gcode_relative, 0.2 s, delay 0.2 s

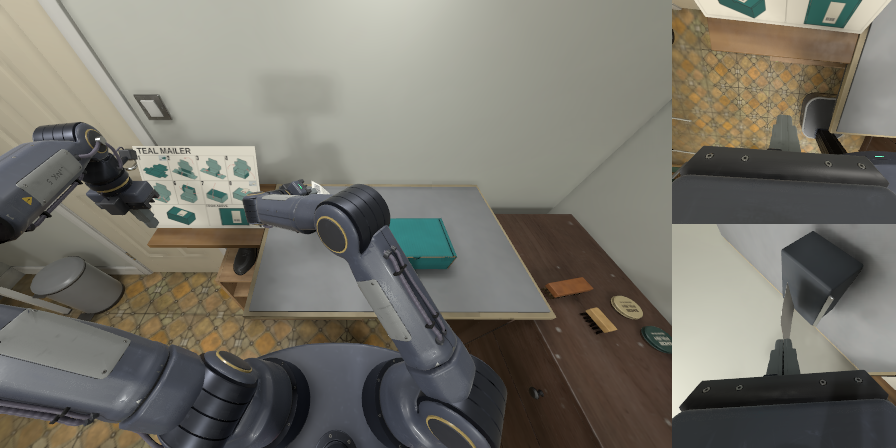R 603 78 1082, 74 -52 -43, -5 59 -80, 0. L 422 480 1142, 0 0 -100, 0 -100 0, 0. Base. Head 0 50. Camera 50 3 1587, 64 0 -77, 0 -100 0

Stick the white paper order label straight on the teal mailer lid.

T1 G91 G1 X-4.0 Y-24.2 Z5.3 A0.4 B0.5 C3.5 S0.0
T2 G91 G1 X3.9 Y-18.4 Z-2.3 A4.6 B-1.5 C-10.6 S15.0
